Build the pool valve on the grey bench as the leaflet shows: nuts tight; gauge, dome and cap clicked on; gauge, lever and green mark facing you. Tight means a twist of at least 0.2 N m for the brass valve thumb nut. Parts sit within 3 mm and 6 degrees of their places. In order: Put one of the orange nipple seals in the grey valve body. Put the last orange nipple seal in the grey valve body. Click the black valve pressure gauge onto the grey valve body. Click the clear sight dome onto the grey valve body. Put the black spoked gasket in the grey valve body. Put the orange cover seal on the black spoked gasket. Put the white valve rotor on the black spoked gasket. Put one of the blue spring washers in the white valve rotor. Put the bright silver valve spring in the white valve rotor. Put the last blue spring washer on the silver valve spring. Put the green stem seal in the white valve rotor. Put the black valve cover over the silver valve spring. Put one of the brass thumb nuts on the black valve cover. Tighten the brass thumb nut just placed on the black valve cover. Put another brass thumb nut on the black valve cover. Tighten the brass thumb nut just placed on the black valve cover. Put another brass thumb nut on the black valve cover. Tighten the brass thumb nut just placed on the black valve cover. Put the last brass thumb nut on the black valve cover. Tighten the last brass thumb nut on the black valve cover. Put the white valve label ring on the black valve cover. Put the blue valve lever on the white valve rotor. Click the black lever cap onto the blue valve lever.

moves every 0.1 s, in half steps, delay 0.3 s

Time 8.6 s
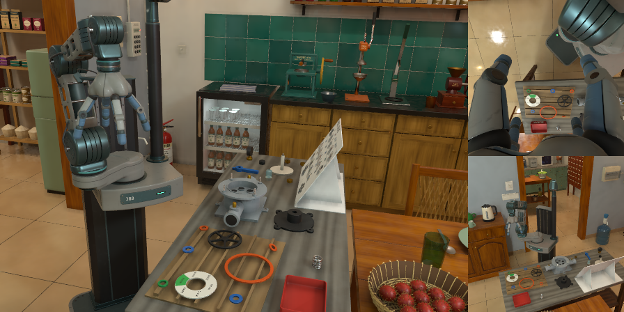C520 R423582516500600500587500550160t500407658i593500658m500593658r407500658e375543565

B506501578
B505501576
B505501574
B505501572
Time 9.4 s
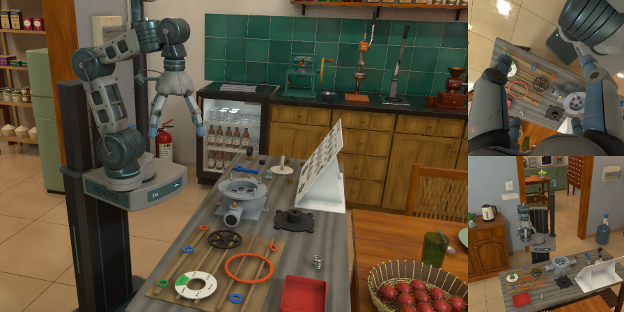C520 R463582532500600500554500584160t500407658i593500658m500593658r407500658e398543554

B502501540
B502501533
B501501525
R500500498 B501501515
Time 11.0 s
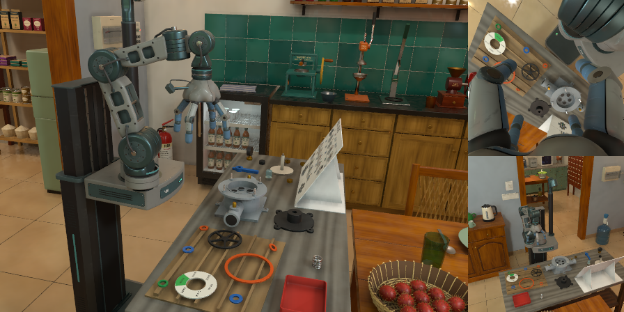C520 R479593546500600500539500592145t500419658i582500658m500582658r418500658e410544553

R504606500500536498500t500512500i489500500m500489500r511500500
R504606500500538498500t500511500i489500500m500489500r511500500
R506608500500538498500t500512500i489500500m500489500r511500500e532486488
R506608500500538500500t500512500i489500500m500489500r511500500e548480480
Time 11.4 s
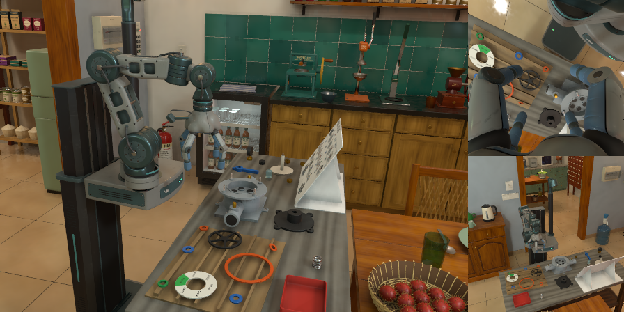C520 R480616545499600500560500580118t500432658i570500658m500570658r430500658e408544553

R504608498500536500500t500512500i488500500m500488500r512500500e560484483
R504604498500532498500t500512500i488500500m500488500r512500500e566490485
R504598500500526498500t500512500i488500500m500488500r512500500e570498487
R502582500500518498500t500512500i488500500m500488500r512500500e562510491
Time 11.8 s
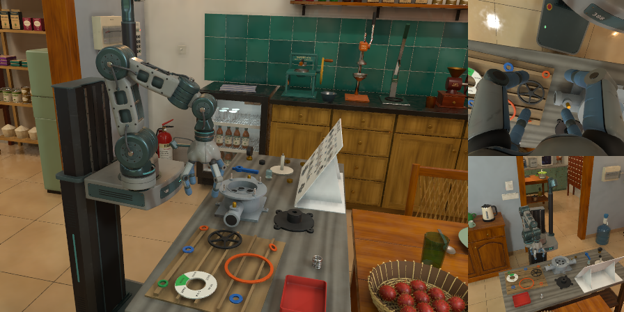C520 R481639545499600500579501561091t500447658i557500658m500557658r443500658e416541551

R504564500500512498500t500513500i487500500m500487500r513500500e548514494
R502542500t500511500i487500500m500487500r513500500e530512496
R502526500t500506500i488500500m500488500r512500500
R500512500t500503500i494500500m500494500r506500500
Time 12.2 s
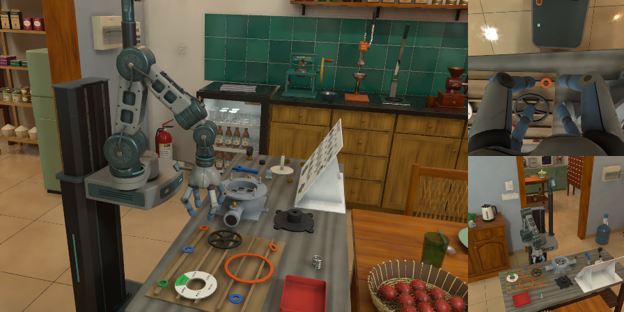C520 R481659545499600500589501547063t500462658i544500658m500544658r456500658e431541549

R500504500t500502499i498500499m500498499r502500499
Rt500501500i498500500m500498500r502500500
hold
Ri498500500m500498500r502500500
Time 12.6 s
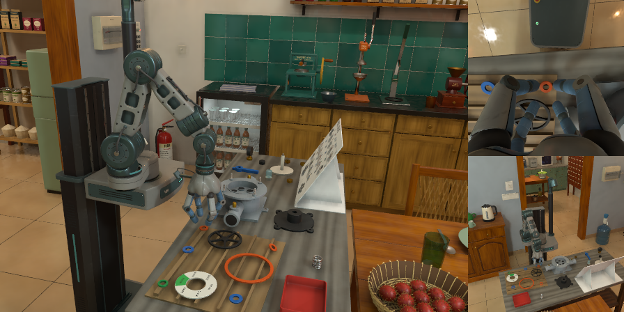C520 R482664545500600500589500545042t500471657i532500658m500532658r468500658e436543548

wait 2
R502512500500502500500
R504524498
R504534498
R504536500498500498500
R502530500
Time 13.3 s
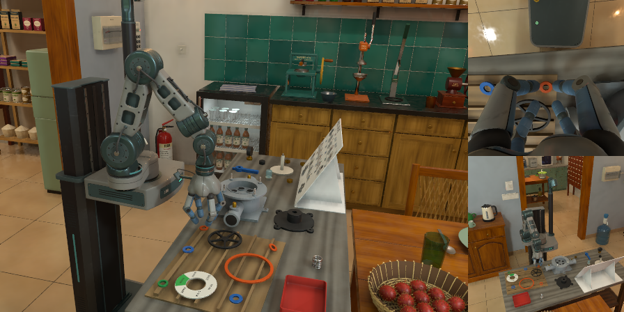C520 R482666545500600500590500545040t500471658i530500658m500530658r470500658e437543548

R500518500
R498508500
R500502500
hold
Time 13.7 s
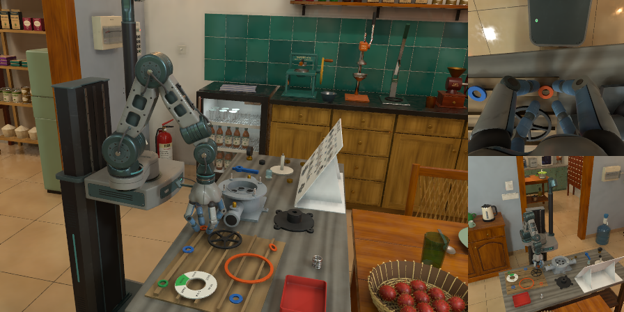C520 R483672545500600500590500544040t500471658i530500658m500530658r470500658e444546548

hold
R500500500
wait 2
Rt500506500i495500500m500495500r505500500
hold
Rt500506500i495500500m500495500r505500500
Rt500504500i495500500m500495500r505500500
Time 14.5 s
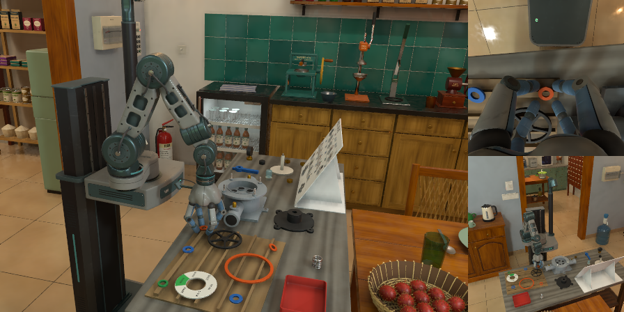C520 R483673545500600499590500544040t500471658i530500658m500530658r470500658e445546548

Rt500502499i497500499m500497499r503500499
Rt500506498i492500497m500492497r508500497
R500492500t500504498i496500498m500495498r504500498
R500478500m500496499
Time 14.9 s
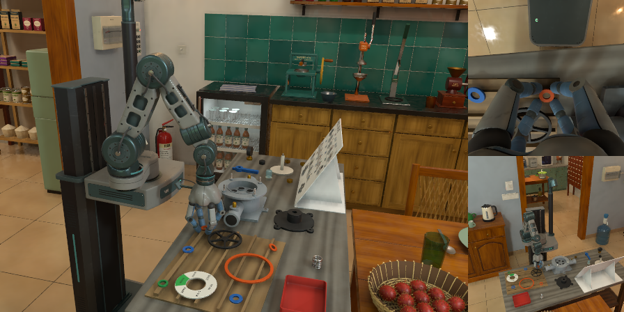C520 R482673545500600499590500544027t500478658i524500658m500524658r476500658e445546548

R500466500i497500499r503500499
R500458500
R500464500i496500499e460496502
R500482500i495500498m500496498r504500498
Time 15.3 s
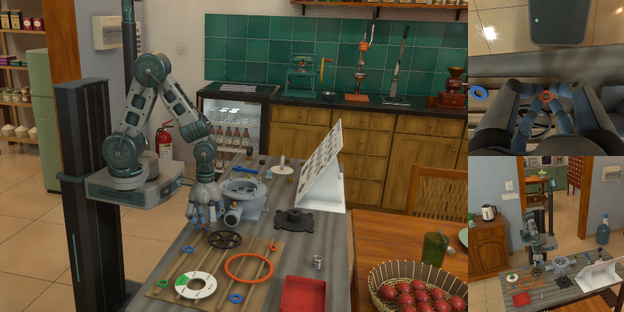C520 R482670545501600499590500544024t500479657i522500657m500522657r478500657e443545548

Rt500503499m500495498r505500498
R500500500t500502499m500496498r504500498
Rt500502500i497500499m500497499r503500499
R500498500
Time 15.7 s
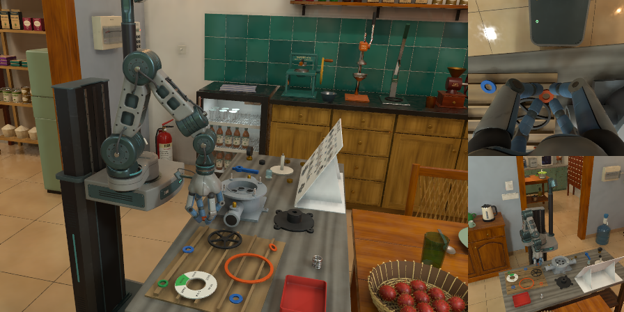C520 R482664545501600499590500544023t500480657i522500657m500522657r478500657e436544548

R504488502
R510476508t500502499
R528464520500498500500
R550458534500496500500
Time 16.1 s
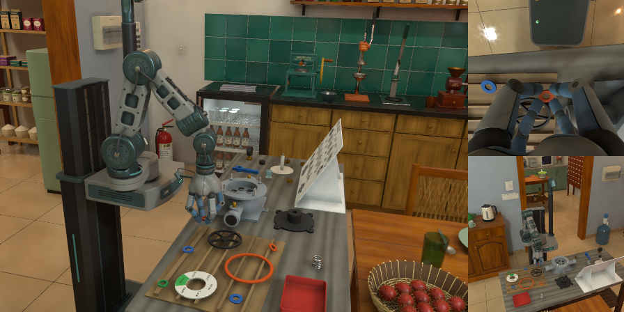C520 R482664545500600499590500544023t500479657i522500657m500522657r479500656e436544548

R566460545502494502500
R570464549502492502500t500502499i496500498m500496498r504500498
R566474547t500503499i495500498m500495498r505500498
R558484543500494500500t500501499i497500498m500497498r503500499
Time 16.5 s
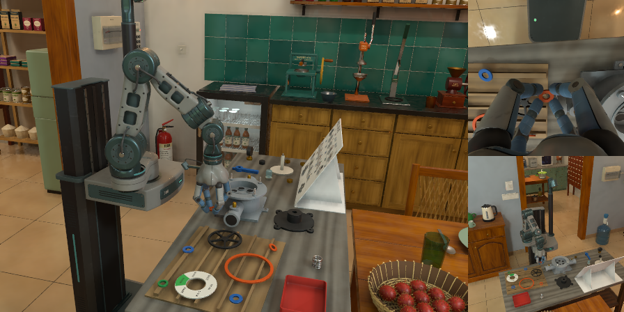C520 R490656550500600500589500546023t500480657i522500657m500522657r478500657e435543549

R546500532i497500499m500498499
R534512522
R518516512
R506514504
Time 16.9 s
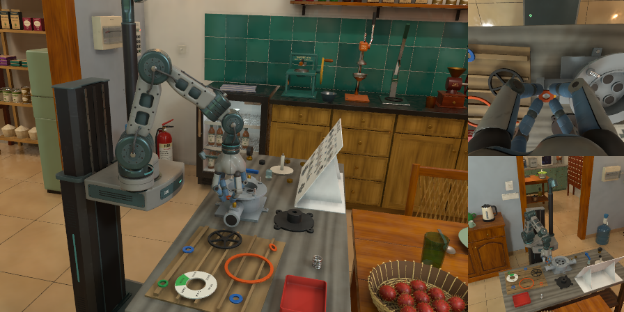C520 R502651559500600500587500550023t500480657i522500657m500521657r479500656e444544552

R500508500
hold
hold
hold
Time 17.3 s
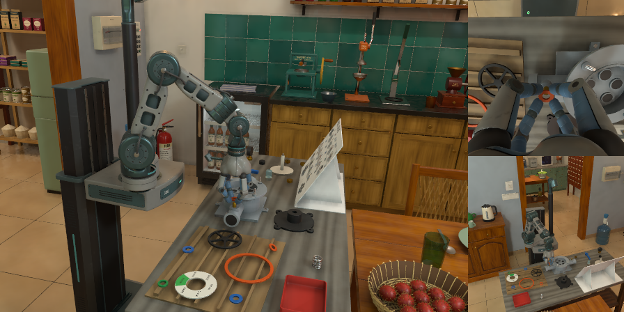C520 R506654562500600500586500551024t500479657i522500657m500522657r479500656e450545554

hold
R498504500
R498508502
R498514502
R498516500
R500518500
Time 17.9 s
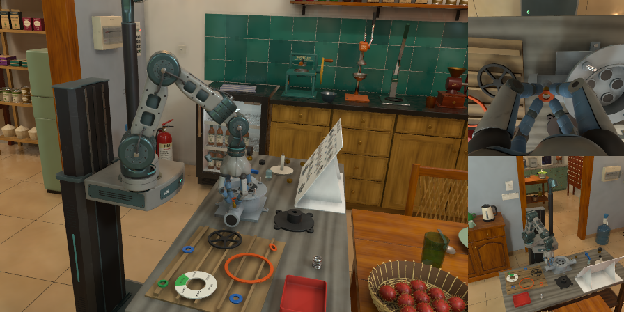C520 R506654562500600500586500551024t500479657i522500657m500522657r479500656e450545554

R500516500
R500512500t500503500m500497499
hold
hold
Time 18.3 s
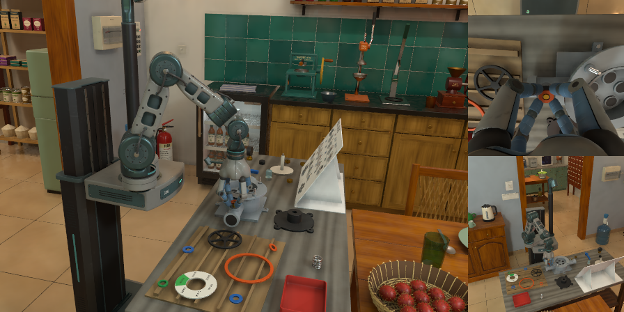C520 R506657562500600500586500551024t500479657i522500657m500521657r479500656e452545554

Rt500503499i497500499
Rr501500500
Rt500501499i498500499
Rt500499500i500500499m500501500r499500500
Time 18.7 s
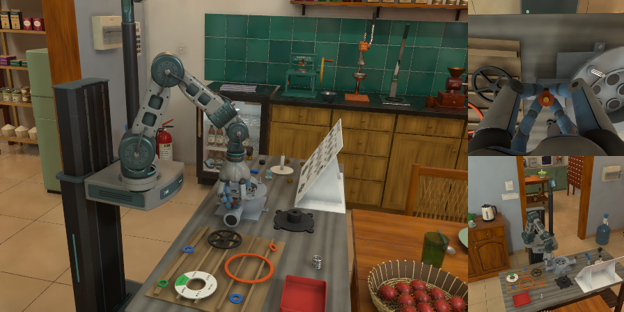C520 R506659562500600500586500551020t500480657i521500657m500519656r481500656e453546554

Rt500498500i502500500m500502500r497500500
Rt500496500i504500500m500505500r495500500
Rt500492500i508500501m500507501r492500501
Rm500507501
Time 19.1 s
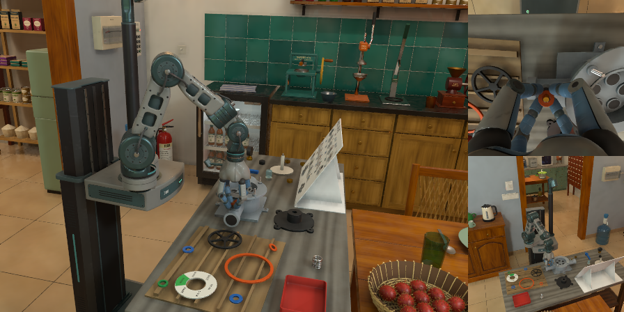C520 R506659562500600500586500551021t500479657i521500657m500519656r481500656e453546554

Ri504500500r495500501
Ri501500500m500503501
hold
hold
